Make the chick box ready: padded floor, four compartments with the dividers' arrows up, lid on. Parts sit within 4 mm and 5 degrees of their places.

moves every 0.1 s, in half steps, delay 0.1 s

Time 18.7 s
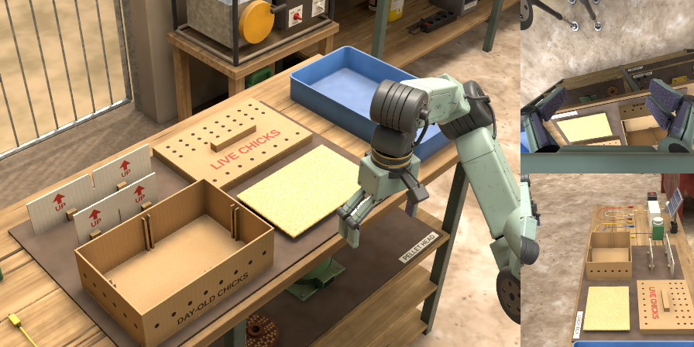C539 R549701465500600500412500452120e596684529

hold
B500502501
B502508502
B503516504
B505524507
B506530509
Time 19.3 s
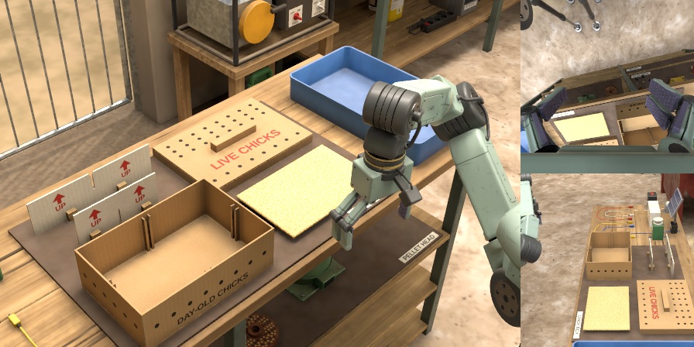C539 R544701463500600500413500451120e592684527

B507535510
B507538511
B507539511
B507538511
B506535510
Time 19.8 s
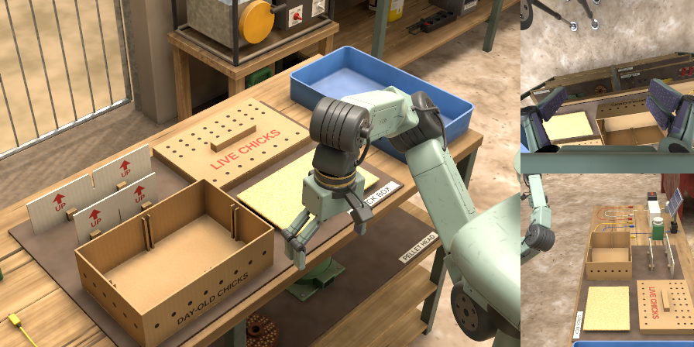C539 R523701452500600500415500448120e570684519

B506532509
B505525507
B504518506
B502509503
hold
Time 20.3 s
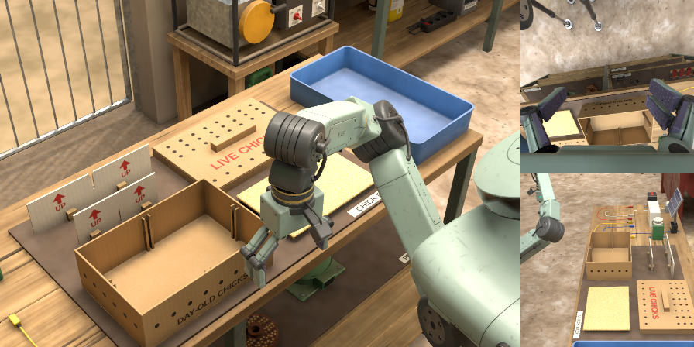C539 R508701444500600500416500445120e551684511

hold
hold
hold
hold
R497506520501506503460
R493514542501514504460
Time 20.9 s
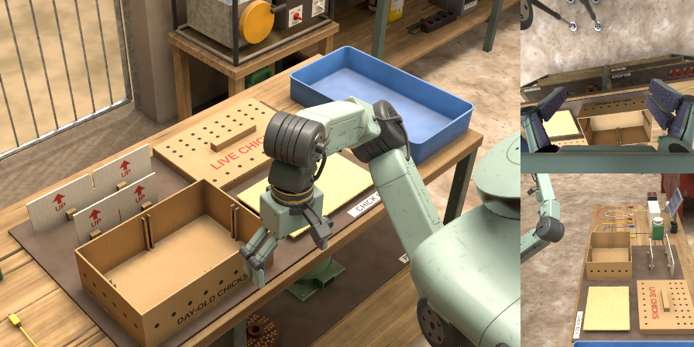C539 R509701444500600500416500445120e551684511

R490522569499522508460
R490528586500528511460
R497532597502532511460
R502534599503534514460e578536543
R507534596503532514460e602518531
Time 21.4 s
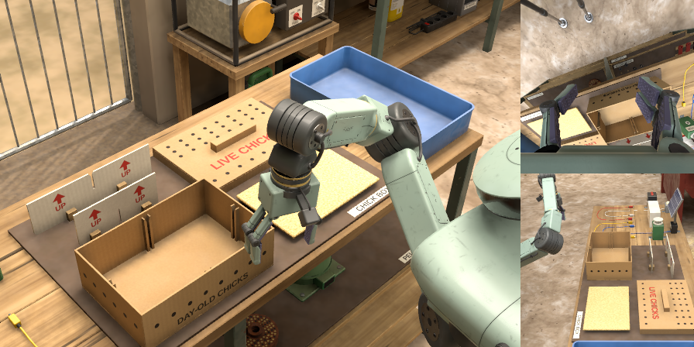C539 R506707463492600501407493464090e562692521

R514536595502532511460e604520525
R523536596502534511466e601528522
R528536593502534513500e611522511
R536536590503534514500e612524502
R543536586504534512500e604534500
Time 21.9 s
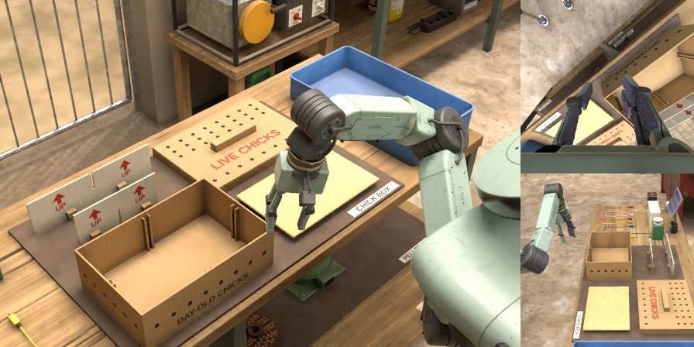C539 R511717489482598507402482494044e590698528

R550536586502534511500e616526485
R555536584502532513500e615526476
R560536581502532513500
R560536581502532511500e598538470
R560536579502532511500e600524453
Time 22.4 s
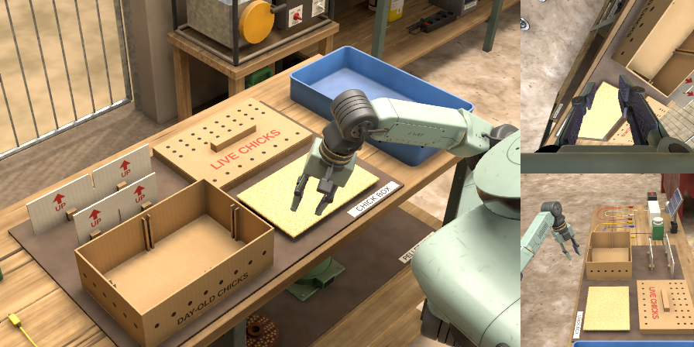C539 R524727512473595515408470523038e619708525

R561534578502532511500
R559538579502534511500
R551544576502534511500
R539550569502532511500
R528556563502530511500
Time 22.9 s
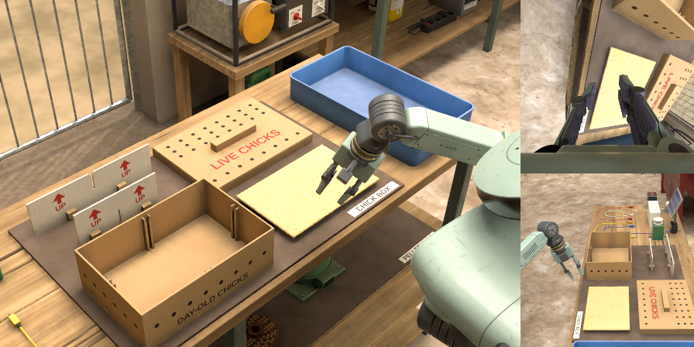C539 R539737533469592525423460549038e641719515

R513564558503526510500
R501568549502520507500
R493558536502514505500
R491540520501508503500
R492520505
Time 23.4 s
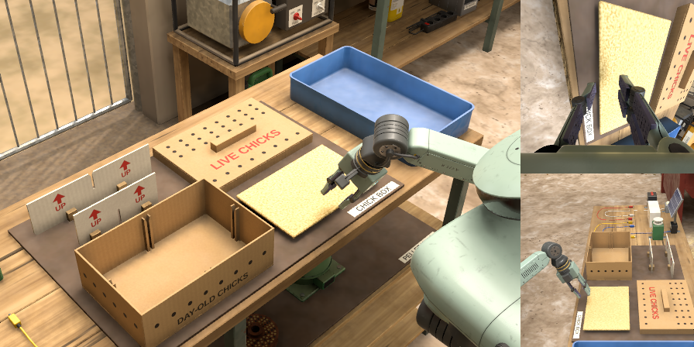C539 R543754547468589533438454564038e646730512

hold
hold
R500498500
hold
hold
R495514507502502501500
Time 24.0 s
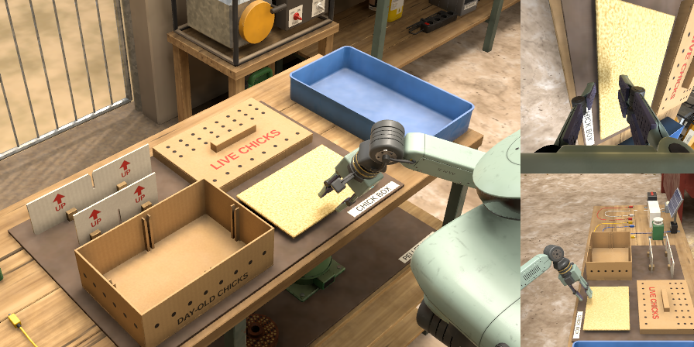C539 R542756548468588534439453564038e646731513

R489528513
R489530513
R491524512
R492520510
R491518507
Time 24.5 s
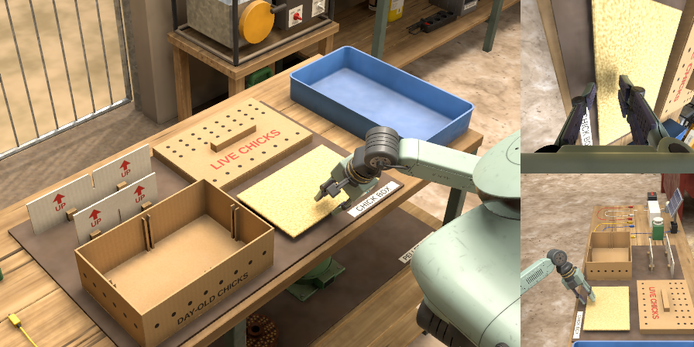C539 R540762551468588535440453565038e644734514

R491516507
R493514508500500500494
R496510505
hold
R500504500
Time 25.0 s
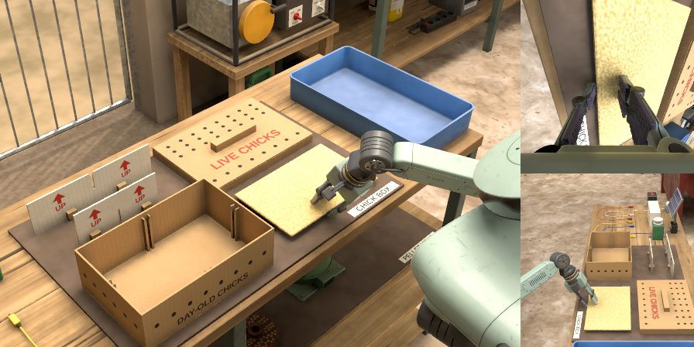C539 R538765552468588535440453565034e643735515

R500504500500500500490
R500504500500500500490
R500504500500500500490
hold
hold
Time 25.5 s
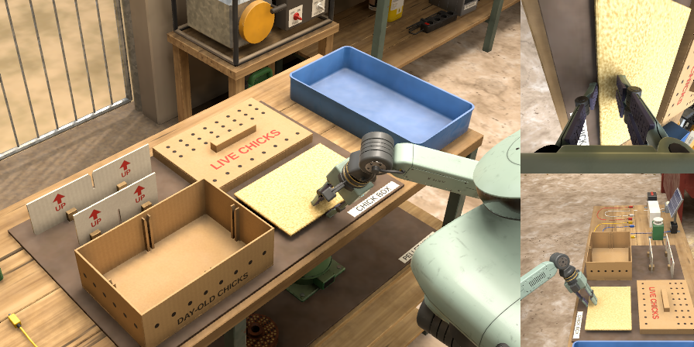C539 R538765552467588536440452564030e643736515

R500504500497500497490
R500502500
R499488502
R497472503
R494456506497500497490
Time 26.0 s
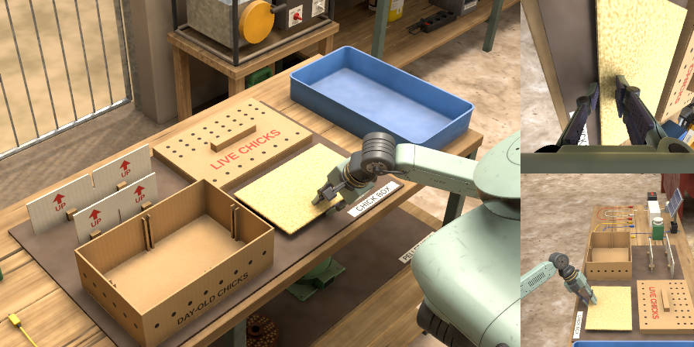C539 R538764553467587536441451564026e644735515

R490446509497500497490
R486430516497500497490
R478418524498500499491
R469418531498500499492
R462418539498500499493
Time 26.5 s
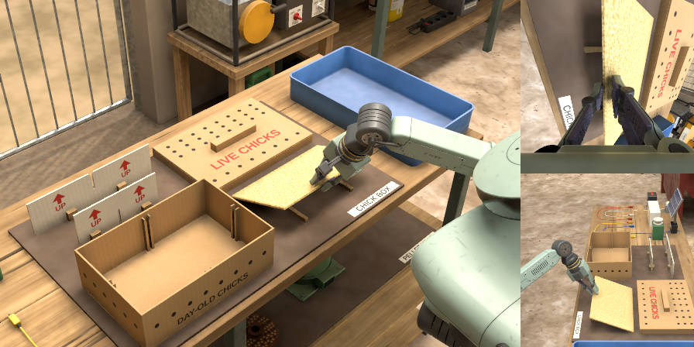C539 R534748556467588535440452565014e638725518

R456422546500500500494
R456426544501500498495
R461414526501500498495
R466402505
R469394491
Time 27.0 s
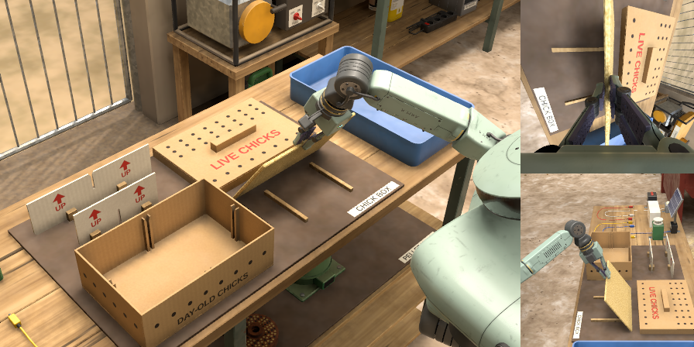C539 R524726566468589534440453565008e622711524

R468398484e448444498
R456408469
R445426452
R435444438
R429464427
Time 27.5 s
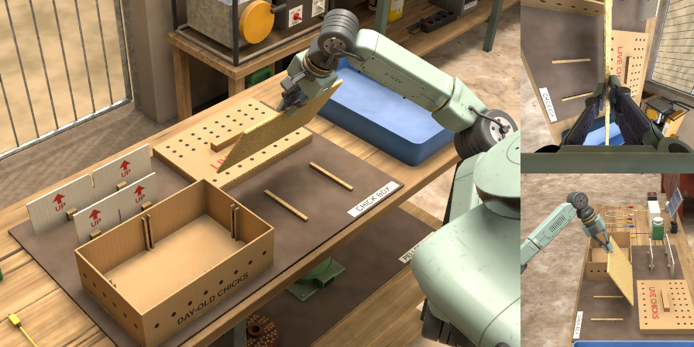C539 R513701559468588534440453565007e607695523

R428486423e440484502
R427496420e433500510
R423502419e432494505
R425502419
R428502418e427490495
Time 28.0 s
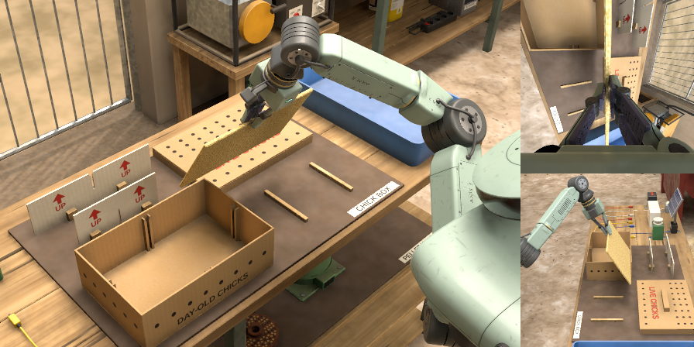C539 R493696539469588535440453565007e590689523

R426500418e417500495
R425502419499500502500e419494488
R426502418e421486478
R426500416e409500480
R426500418e407502475
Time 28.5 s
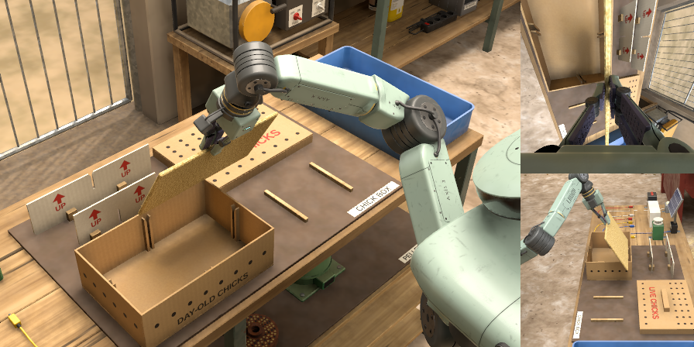C539 R474697516468588535440453565007e569686519

R428504423e419494466
R437502428
R453500447
R468500465
R485500484
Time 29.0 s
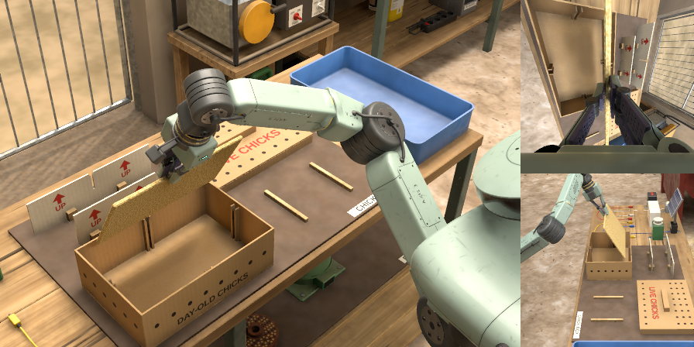C539 R456697497468588535440453565007e549684510

hold
hold
hold
R500500500
R497510501
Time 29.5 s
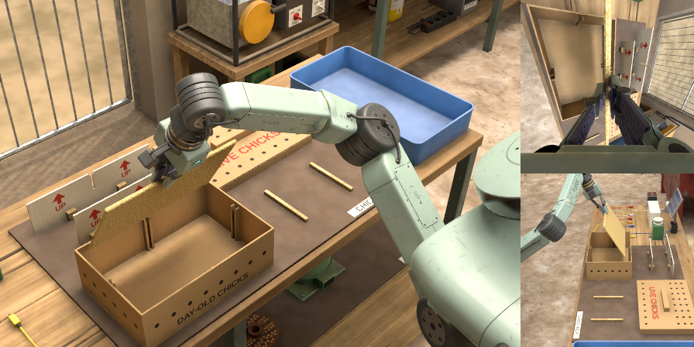C539 R455697495468588535440453565007e547684509

R495528507500498500500
R494552511
R494574511
R494588506
R496588505
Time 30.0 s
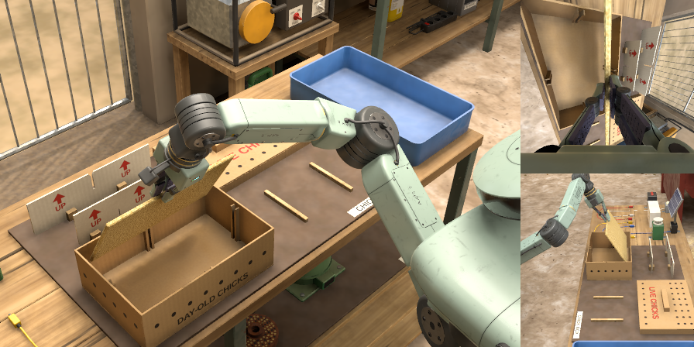C539 R453710497468588535440453564007e548689513

R497576503
R499556502e500528517
R499542502e499524515
R500528500e499516508
R497518501500500500512
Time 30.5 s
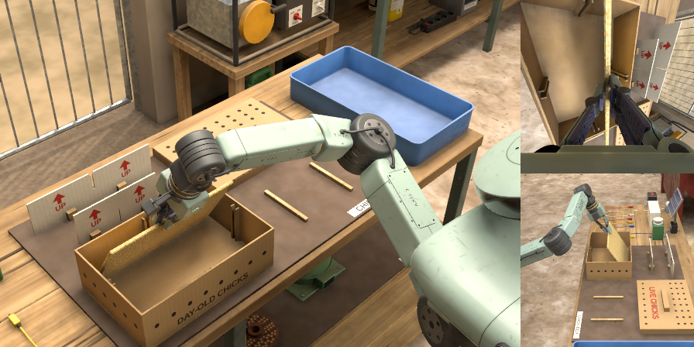C539 R453726497468588534440453564007e548697519

R497506503
R497502503
R497504501
R499510502500500500540
R500514500500500500540
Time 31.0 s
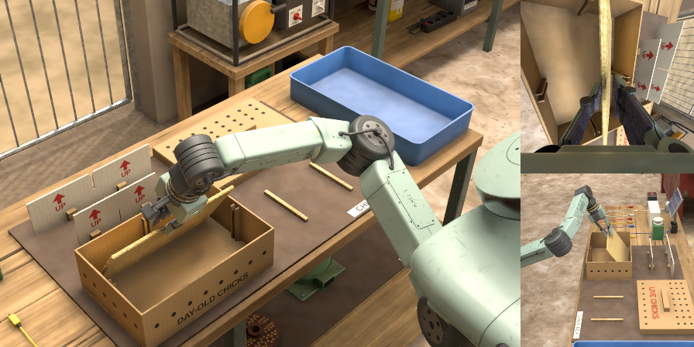C539 R452728498468588535440453564020e548698519

R503516499498500499540
R503516497499500497540
R503516497497500497540
R502518494495500496540
R503522497494500494540
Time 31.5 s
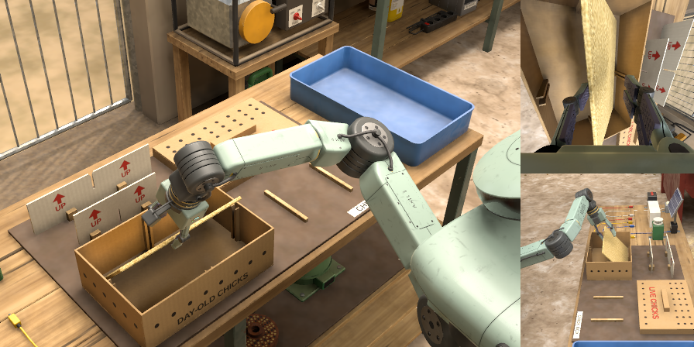C539 R453733497469589533439455565060e548700520

R503524497492500493540
R503528499490500492500
R503534499489500490500
R503540499488500487500
R503540497486500486500
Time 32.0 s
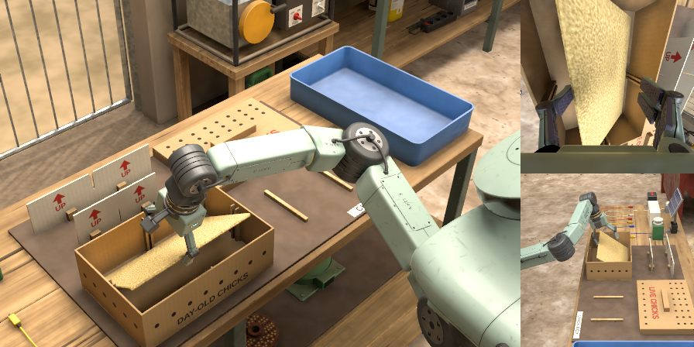C539 R453741497477594525436466569104e546704521

R505544491484500486500
R509546488481500482500
R511548487479500482500
R512544490479500482500
R510538491483500483500
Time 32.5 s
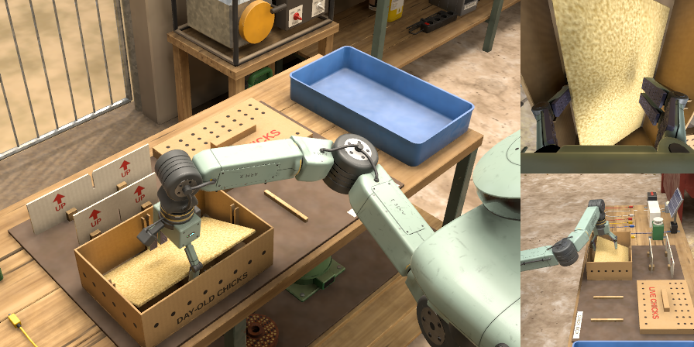C539 R456753494492599509432488573105e542711522

R507530492486500486500
R505524493489500490500e496504499
R504518495492500493500e501492498
R503510499e503492499
R500504500498500499500e502498501
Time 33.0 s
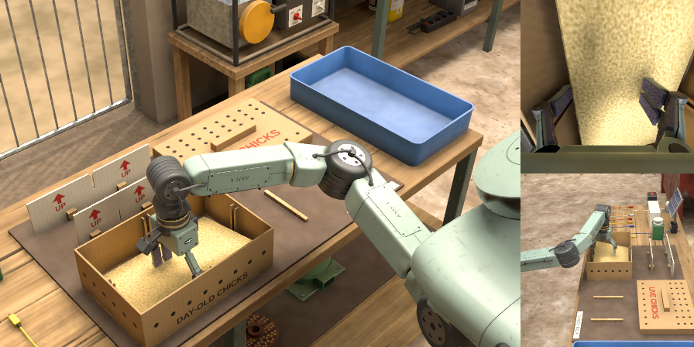C539 R457760492502600498432503573105e540715522

R500502500
R500500500
hold
hold
R500478500
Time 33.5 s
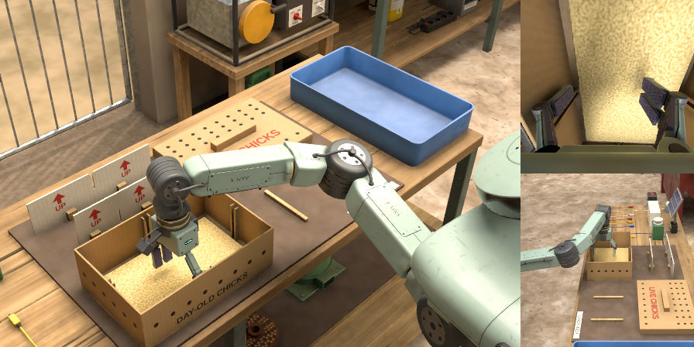C539 R457760492502600497432504573105e540715522

R499452502
R499422502
R497406508500500500460
R497408533500500500460
R497422561502500501460
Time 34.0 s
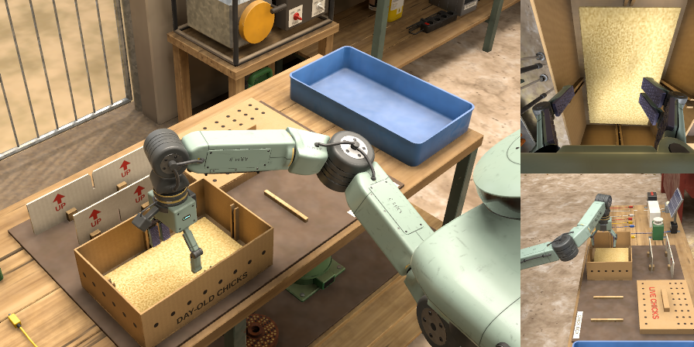C539 R457743494502600497432503573102e540707519

R499456591502500501460
R501484609502500501460
R501502615502500501460
R499506613504500501460
R501506609504500501466
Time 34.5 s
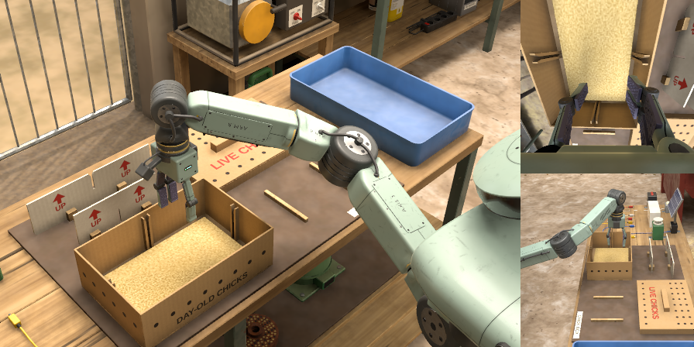C539 R456735520501600498432502573059e541704518

R502504601504500501500
R501504579504500501500
R500504553
R499502525
hold
